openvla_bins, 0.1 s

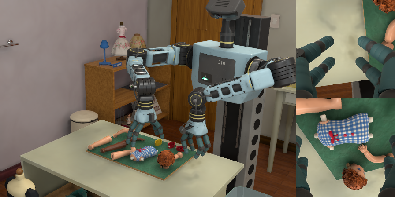R -11 161 1500, -1 94 33, 83 -18 53, 112, tips 19 -70 129, 19 70 129, -19 70 129, -19 -70 129. L 179 205 1441, -3 95 32, -67 -26 70, 33, tips 19 25 131, 19 -25 131, -19 -25 131, -19 24 131. Base. Camera 733, 2 -95 -32

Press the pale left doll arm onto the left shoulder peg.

128 138 131 128 127 130 255 128 128 128 128 128 128 128 128 128 128 128 128 128 128 128 128 128 128 76 128 128 128 128 128 128 128 128 128 128 128 128 128 128 128
